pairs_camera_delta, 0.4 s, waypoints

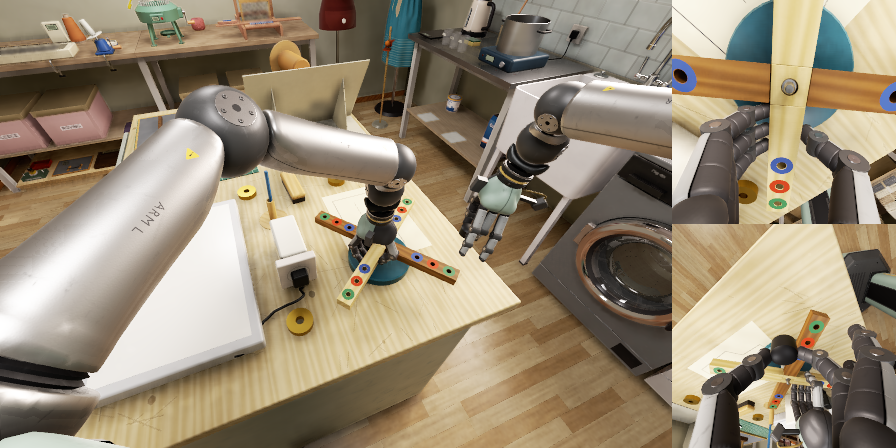R 314 7 680, -21 65 73, -19 71 -68, 25, tips 0 -22 145, 23 78 145, 0 21 146, -23 79 145. L 94 81 747, -1 66 75, 86 39 -33, 29, tips 0 25 144, 23 -22 147, 0 -22 146, -23 -22 146. Base. Head 8 46. Camera 672, 0 -69 -72

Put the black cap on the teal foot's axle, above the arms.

R: position x=+1 y=+0 z=+0 grip=-14 thumb thumb_x=+0 thumb_y=+29 thumb_z=-13 index index_x=+0 index_y=+0 index_z=+0 middle middle_x=+0 middle_y=-47 middle_z=-31 ring ring_x=+0 ring_y=+0 ring_z=+0 | L: position x=+0 y=+0 z=+0 rotation rx=+0.1 ry=+0.0 rz=+0.0 grip=+2 thumb thumb_x=+0 thumb_y=+4 thumb_z=+5 index index_x=+0 index_y=-26 index_z=+5 middle middle_x=+0 middle_y=-13 middle_z=+4 ring ring_x=+0 ring_y=-24 ring_z=+6 | base forward=+0 left=+0 turn_left=+0.0
